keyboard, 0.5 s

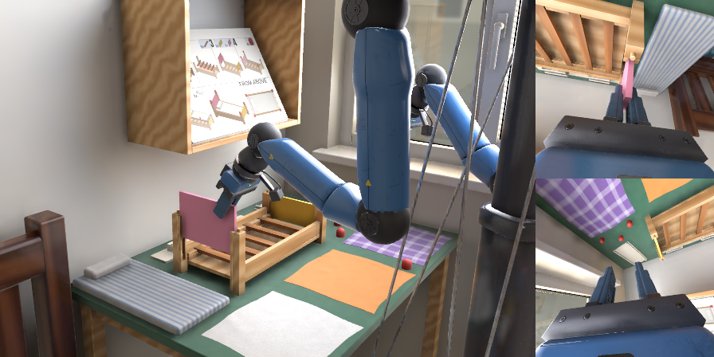R 338 343 1473, -31 84 45, -83 0 -56, 36. L -96 456 1225, -43 85 31, -58 0 -81, 12. Base. Camera 1399, 1 29 96, 100 -2 0

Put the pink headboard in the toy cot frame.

L> f13 x11
